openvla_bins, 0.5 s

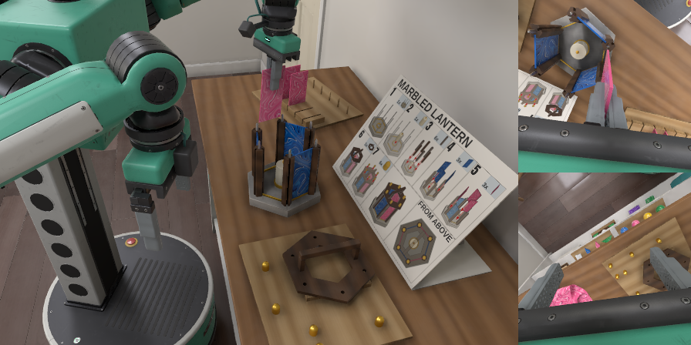R -125 52 602, -1 78 63, 18 -62 77, 110. L 32 -205 994, -6 80 60, -56 -52 64, 2. Base. Camera 740, 1 -78 -63

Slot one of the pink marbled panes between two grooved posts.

128 128 128 128 128 128 255 130 138 138 128 128 128 1 128 128 128
